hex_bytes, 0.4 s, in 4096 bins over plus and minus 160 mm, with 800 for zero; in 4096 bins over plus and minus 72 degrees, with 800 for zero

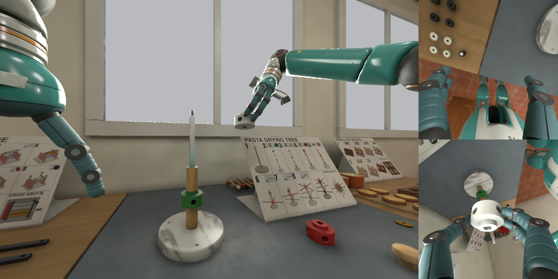R 108 -61 401, -53 81 -24, 10 -21 -97, 50, tips 0 -36 145, 12 30 146, -12 31 146. L -212 61 144, 0 100 0, 86 0 51, 126, tips 0 75 145, 12 -74 147, -12 -74 147. Base. Head -31 0. Camera 253, 0 0 100, 100 0 0

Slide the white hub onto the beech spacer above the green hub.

2EB8D284889982F7D2B89800800800800800800800800800800800800800800800000800800800800800800800800800800800800800800
